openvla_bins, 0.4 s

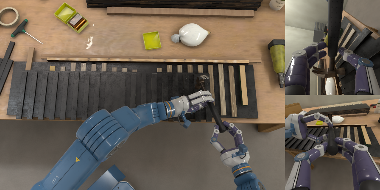R 279 115 1017, -24 -79 56, 97 -19 15, 13, tips 0 -17 144, 12 13 146, -12 13 146. L 237 23 1063, 93 -18 33, -20 52 83, 29, tips 0 24 145, 12 -22 147, -12 -22 147. Camera 1136, 0 -27 -96

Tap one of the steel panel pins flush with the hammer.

128 128 128 128 128 128 0 128 128 128 128 128 128 128 128 128 129 128 129 129 131 129 60 128 128 128 128 128 128 128 128 128
